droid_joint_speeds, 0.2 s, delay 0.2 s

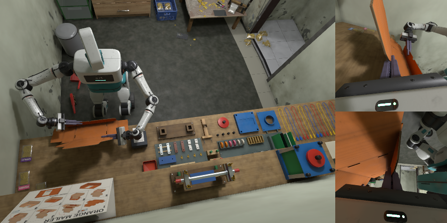R joints 78 71 -87 101 -39 65 100, 412 -181 783, -9 83 -55, -100 -7 5, 3. L joints 69 31 -61 66 -47 69 -49, 563 10 856, -7 -95 -31, -92 -6 39, 3. Torso joints 167. Base. Camera 969 289 2326, -37 13 -92, 10 99 10

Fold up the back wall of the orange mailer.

[0.08, -0.04, 0.07, -0.06, 0.02, 0.06, 0.05, 1.00, -0.05, -0.08, 0.01, -0.16, -0.09, -0.02, -0.34, 1.00, 0.000, 0.000, 0.000, 0.00]
